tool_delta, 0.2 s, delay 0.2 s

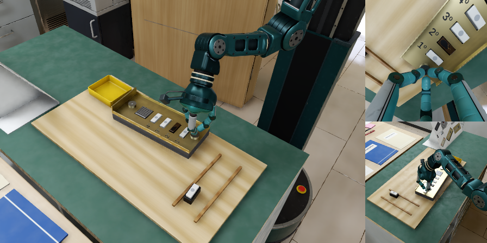R 65 658 642, 0 100 1, 35 -1 94, 8, tips 0 -12 153, 11 6 153, -10 6 153. Base. Camera 1591, 3 70 71, 100 -4 0

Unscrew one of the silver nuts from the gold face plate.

R499498524501501472498t500501500i499500499m501500500 B500500500
